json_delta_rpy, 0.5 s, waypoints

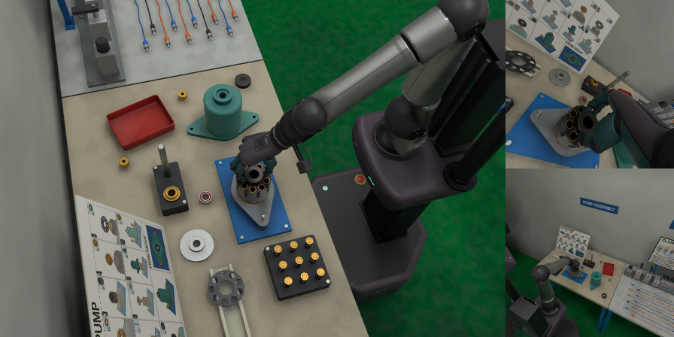R 482 40 970, 2 1 -100, 99 -14 2, 41, tips 16 18 125, 24 74 126, 5 73 126, -10 43 56, -22 42 51. Base. Camera 686 576 2022, -17 -46 -87, -96 28 4

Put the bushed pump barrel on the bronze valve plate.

{"arm": {"position": {"x": -0.4, "y": -0.3, "z": -0.1}, "rotation": {"roll": -0.1, "pitch": 0.3, "yaw": 0.0}, "grip": 0.64, "thumb": {"thumb_x": -0.5, "thumb_y": -9.7, "thumb_z": 0.1}, "index": {"index_x": 0.0, "index_y": 10.0, "index_z": 0.0}, "middle": {"middle_x": 1.1, "middle_y": 10.9, "middle_z": 0.0}, "ring": {"ring_x": 0.1, "ring_y": -2.2, "ring_z": 6.0}, "little": {"little_x": 0.5, "little_y": -1.8, "little_z": 4.8}}, "base": {"forward": 0.0, "left": 0.1, "turn_left": 0.0}}
